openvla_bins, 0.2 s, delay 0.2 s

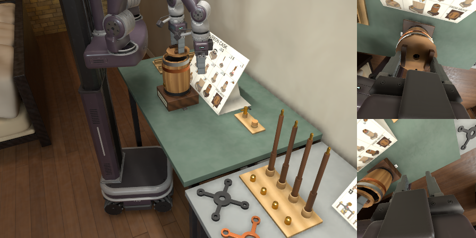R 89 -207 1238, 4 80 60, 4 60 -80, 48. L -4 -343 1461, 4 79 61, 39 55 -74, 77. Base. Camera 1684, -4 -80 -60

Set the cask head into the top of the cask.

128 128 128 128 128 128 130 126 131 129 128 128 128 182 128 128 128
